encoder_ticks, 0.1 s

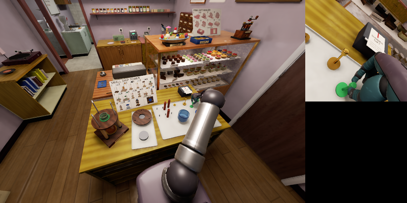R joints 50 66 0 53 41 42 -73, 581 -469 69, 0 0 -100, 100 -5 0, 3, tips 15 33 124, 16 58 125, 7 44 74, -10 40 65, -21 39 59. Torso joints 705. Base. Camera 21 126 774, 68 -22 -70, -30 -95 0
2615,2794,2051,2652,2515,2523,1214,3,15,33,124,16,58,125,7,44,74,-10,40,65,-21,39,59,705,0,0,2048

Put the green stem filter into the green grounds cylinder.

2614,2786,2050,2657,2514,2526,1217,0,16,43,122,17,51,123,7,44,71,-10,40,63,-20,39,56,705,0,0,2048
